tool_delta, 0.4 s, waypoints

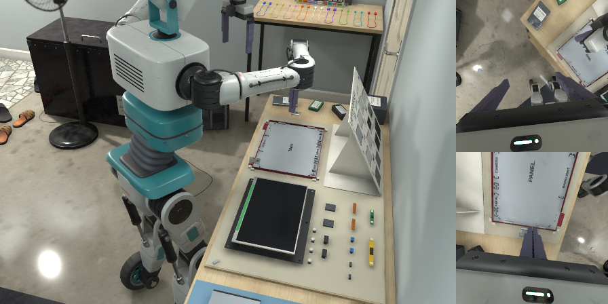R 270 907 1588, 0 100 0, -97 0 25, 1. L 45 690 1710, 0 100 0, 64 0 -76, 128. Base. Camera 1003, 1 58 82, 100 -1 0

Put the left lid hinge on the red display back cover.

R505524500500500552499 L500500500 B500500500
